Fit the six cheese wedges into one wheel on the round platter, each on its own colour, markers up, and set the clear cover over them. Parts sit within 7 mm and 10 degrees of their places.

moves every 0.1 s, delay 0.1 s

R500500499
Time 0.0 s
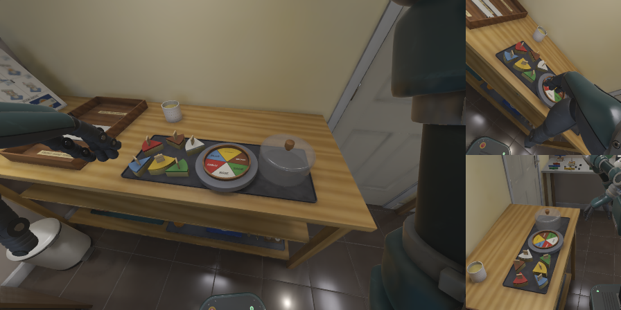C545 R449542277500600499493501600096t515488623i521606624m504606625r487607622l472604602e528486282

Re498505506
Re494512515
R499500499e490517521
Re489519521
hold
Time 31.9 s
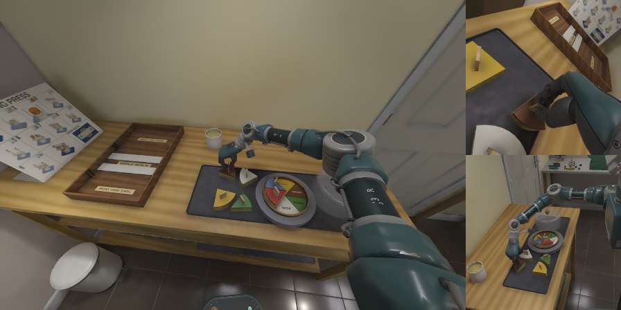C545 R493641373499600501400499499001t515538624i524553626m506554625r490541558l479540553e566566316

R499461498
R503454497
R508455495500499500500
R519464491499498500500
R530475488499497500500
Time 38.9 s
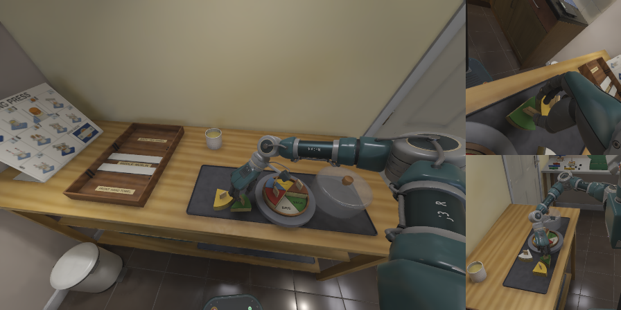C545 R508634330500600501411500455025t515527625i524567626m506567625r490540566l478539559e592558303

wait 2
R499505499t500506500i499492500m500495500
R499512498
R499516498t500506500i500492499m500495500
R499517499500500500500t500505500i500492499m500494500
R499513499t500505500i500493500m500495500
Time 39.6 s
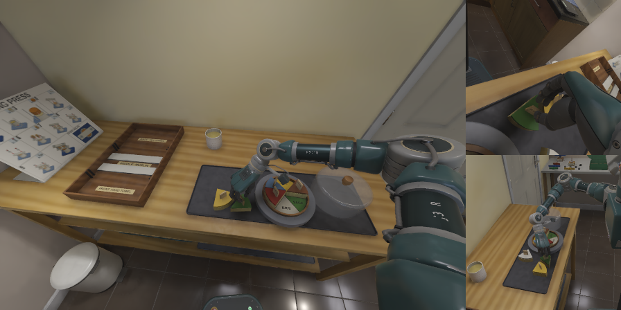C545 R508638330500600500411500455013t515533625i524559626m506562626r490540566l478539559e592560303

R499509499t500505500i500494500m500494500
R499504499t500506500m500494500
Rt500501499i499499499m500494499
Rt500506498i499495499m500499499
Rt501512496i498493498m500497498r500500498l501501498
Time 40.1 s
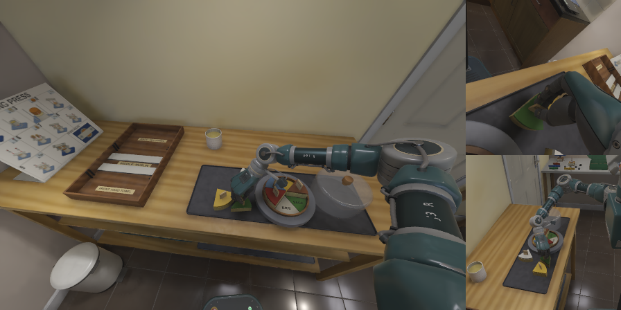C545 R508642330500600501411500455002t515536625i524554626m506554626r490540566l478539559e591562304

Rt502517494i498491496m500495496r500500497
Rr500500497l501500497
Ri498491496r500500497l501500498
Rr500500497l500500498
Rr500500497l500500498
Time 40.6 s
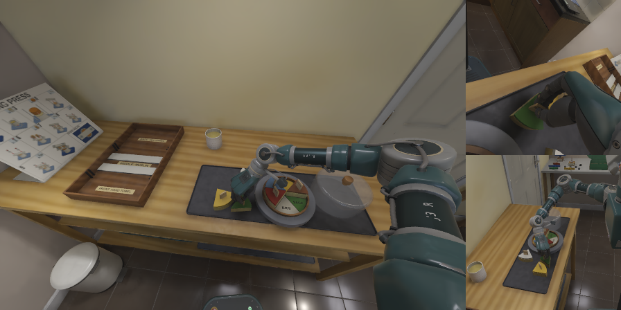C545 R508642330500600500411500455001t515538624i525553626m507554625r490540563l479539556e591562303

hold
R499499498r500501497l500501498
R499494499
R499486499r500501497l500501498
R499472499
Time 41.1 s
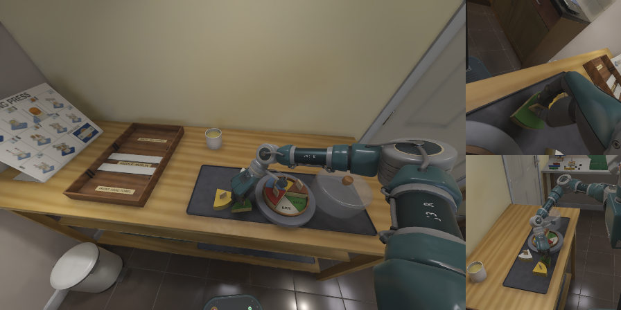C545 R508642330500600500411500455001t515538624i525553626m507555625r490541558l478540553e591562303

R499461499
R500454499500501500500m499493497r500501499l500501499
R504453499500503500500
R513459499500508500500
R524469499499513500500
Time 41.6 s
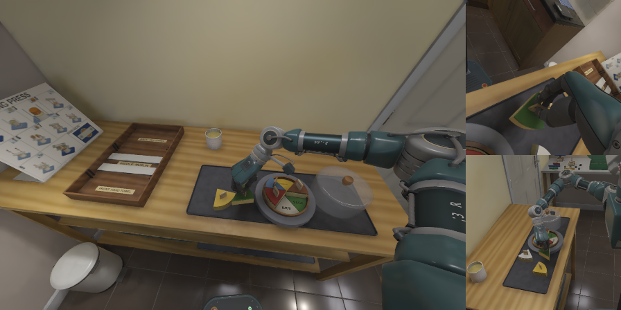C545 R509622330499600501410500457001t515538624i525553626m507555625r490542556l478542551e595553300

R536481499499519500500
R545489498500524500500
R549494498500527500500e536498450
R550496498499528500500
R550496499499528500500
